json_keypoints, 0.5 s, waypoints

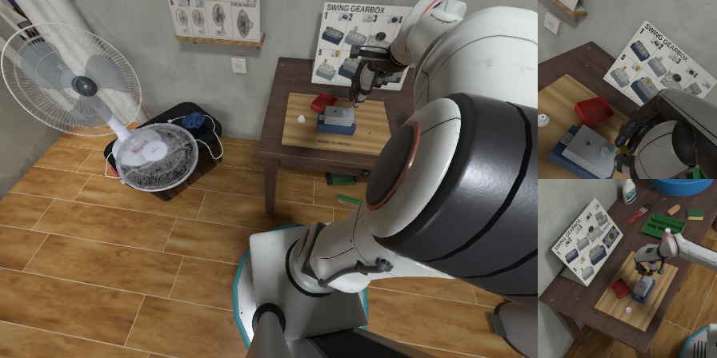R 516 -234 882, 1 -1 -100, 95 -30 1, 8, tips 22 53 176, 35 81 177, 10 82 178, -15 61 79, -31 59 72. Camera 7 146 1307, 50 -8 -86, -15 -99 0
{"arm": {"points": [514.7, -232.8, 1001.5, 502.8, -229.4, 881.4, 529.2, -237.7, 881.7], "thumb": [22.1, 52.7, 175.8], "index": [34.6, 81.1, 177.4], "middle": [9.8, 82.4, 178.2], "ring": [-14.6, 60.8, 79.5], "little": [-31.2, 59.4, 71.9]}}

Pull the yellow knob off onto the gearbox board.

{"arm": {"points": [475.7, -319.2, 948.8, 469.3, -317.7, 828.6, 488.4, -323.6, 829.2], "thumb": [25.4, 88.7, 159.7], "index": [30.3, 64.2, 170.4], "middle": [7.7, 63.2, 168.7], "ring": [-15.0, 61.3, 79.2], "little": [-30.2, 58.7, 72.7]}}
